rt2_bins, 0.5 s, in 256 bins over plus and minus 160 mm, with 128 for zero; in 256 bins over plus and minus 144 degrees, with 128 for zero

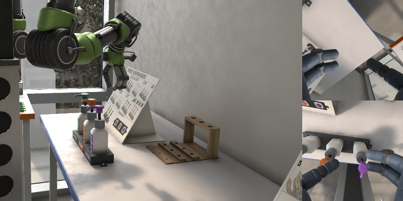R 296 -87 244, -1 1 -100, -15 -99 0, 44, tips 0 -31 129, 12 30 130, -12 30 131. L 367 385 242, 0 0 -100, -34 94 0, 45, tips 0 32 130, 12 -31 131, -12 -31 131. Base. Camera -479 -1051 464, 69 69 -20, 71 -70 5

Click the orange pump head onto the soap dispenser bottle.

0 148 44 153 127 128 109 167 128 128 128 128 128 128 128 128 128 128 128 128 128 128 128 164 128 128 128 128 128 128 128 128 128 128 128 128
